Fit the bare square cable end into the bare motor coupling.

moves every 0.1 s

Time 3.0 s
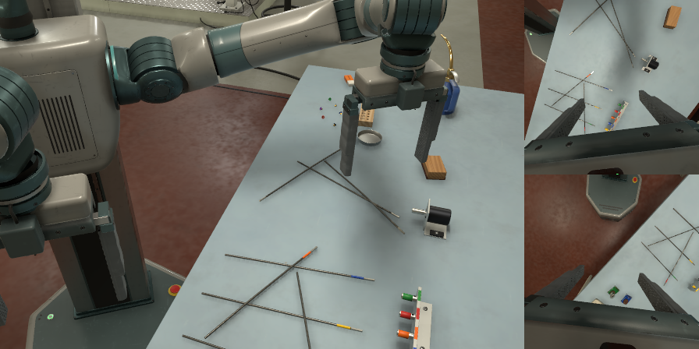C537 R439624341500600500596500527128e355573351 L550625414500600500596500527128e547588494

R498499501 L499499501
L499500501500503500500
L500503502500507500500e502507498
L503509504500517500500
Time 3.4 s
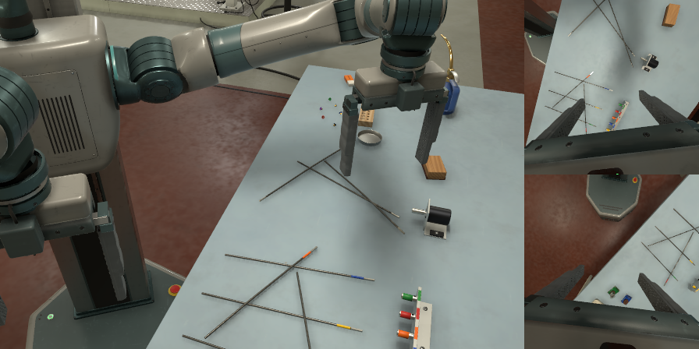C537 R438624341500600500596500527128e355573351 L551625414500600500597500523128e547588494

L507516507500529500500e505526501
L511522510500540500500e505531503
L513526513500548500500e504532507
L514528514500551499500e502528512
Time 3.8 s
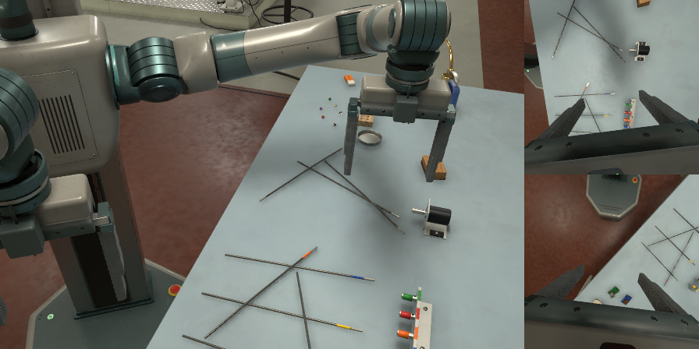C537 R439624341500600500596500527128e355573351 L554633417499600501598501480128e549597495

L513528516500553499479e501526514
L513528517499554499500
L513527517500554500475
L513527518500554500500
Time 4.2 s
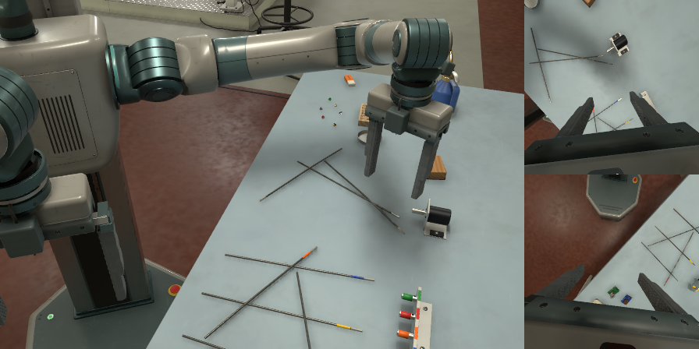C537 R438624341500600500596500527128e355573351 L559642422500600500570500428085e549606500

L512527518500554499479
L512527519500554499500
L511527519500554499479
L511527520500554500500
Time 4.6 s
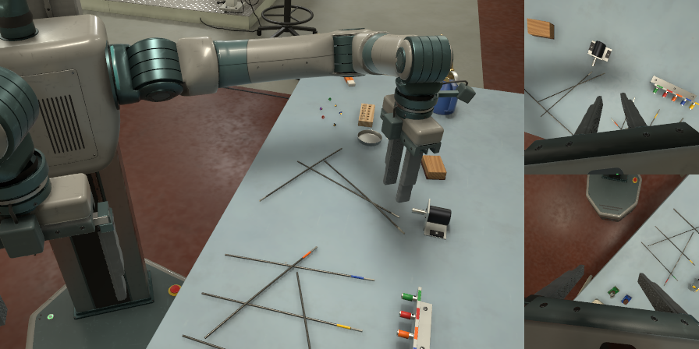C537 R438624341500600500596500527128e355573351 L563651428500600500518500402043e548613505

L511528520500554500479
L510527520500554500500
L510528520500554499500
L509528519500553499500
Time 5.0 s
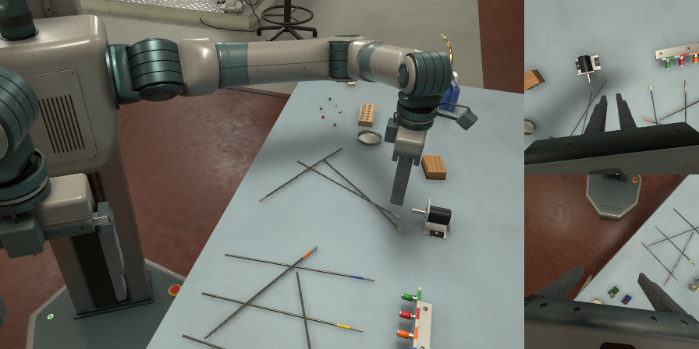C537 R438624341500600500596500527128e355573351 L567661434500600500459500409022e546619511

L508529518500553499500
L507531518500550500500
L507533516500544500500
L506534514500533500500
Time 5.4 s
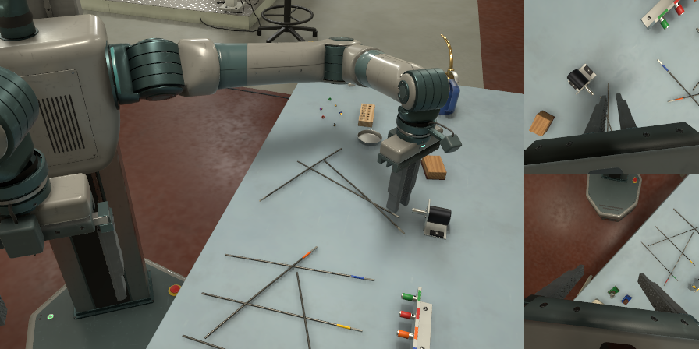C537 R438624341500600500596500527128e355573351 L569671440500600500419500442022e543623517

L504532511
L502525507
L500516504
hold
